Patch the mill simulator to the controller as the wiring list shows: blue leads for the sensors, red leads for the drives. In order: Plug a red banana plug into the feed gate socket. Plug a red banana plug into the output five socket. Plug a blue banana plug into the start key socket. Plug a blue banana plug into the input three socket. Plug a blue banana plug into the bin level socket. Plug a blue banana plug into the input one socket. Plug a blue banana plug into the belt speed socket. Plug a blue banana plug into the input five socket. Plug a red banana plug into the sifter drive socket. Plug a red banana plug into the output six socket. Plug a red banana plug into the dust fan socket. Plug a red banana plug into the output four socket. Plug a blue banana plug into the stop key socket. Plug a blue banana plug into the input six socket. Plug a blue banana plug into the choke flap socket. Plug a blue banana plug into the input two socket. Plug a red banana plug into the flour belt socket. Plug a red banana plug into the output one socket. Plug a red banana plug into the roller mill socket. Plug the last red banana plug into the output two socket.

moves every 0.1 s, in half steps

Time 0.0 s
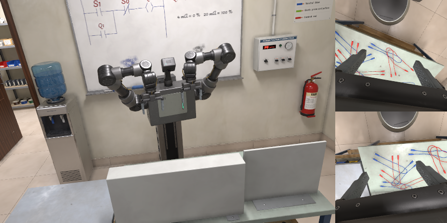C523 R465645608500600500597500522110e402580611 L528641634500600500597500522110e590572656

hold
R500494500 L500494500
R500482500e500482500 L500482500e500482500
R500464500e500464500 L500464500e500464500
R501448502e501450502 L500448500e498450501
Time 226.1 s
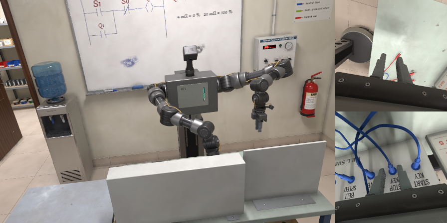C523 R546710508504579439600500506028e490639576 L628687598500600500508500400025e673600633

R496424570500484500500e443442482
R490404581498464501500e413430482
R480394589498438501500e372424487
R469396590497418500500e337434497
R450410588499406498500e312454513
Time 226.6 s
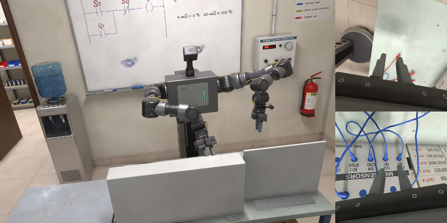C523 R542687529531577444587501549028e465623573 L628687598500600500508500400025e674600633

R436422586499400498500e311474529
R423440581500400497500e321490544
R415452580500400497500
R408468574500400497500
R403476571500400497500
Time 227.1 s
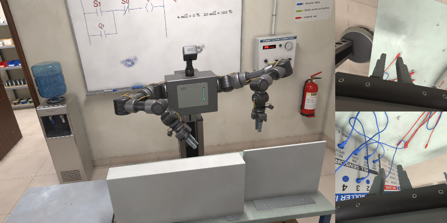C523 R522675548562577485523501597028e425620583 L627687598500600500508500400025e674600633

R397486565502400499500
R393492563503400500500e469464525
R393498561502400503500
R389502559500400503500
R387506555500400503500
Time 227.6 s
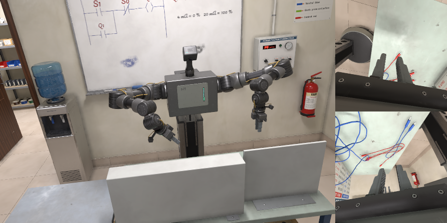C523 R495674563552578535443501582028e417612589 L627687598500600500508500400025e673600633

R382510552498400504500
R384514548496402505500e591408486
R383522543495402506500
R383534540492400506500
R387548538492400503500
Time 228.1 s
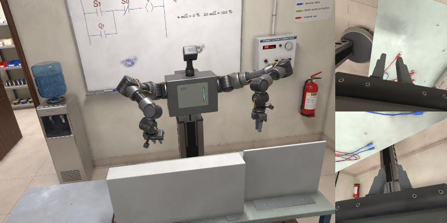C523 R467680574509581557401501514028e435593587 L628687598500600500508500400025e673600633

R399572534491400501500e536498488
R412592529490402500500e518520484
R427608526490402497500e500546480
R437614522490400497500e492560479
R444620521492402496500e484580477
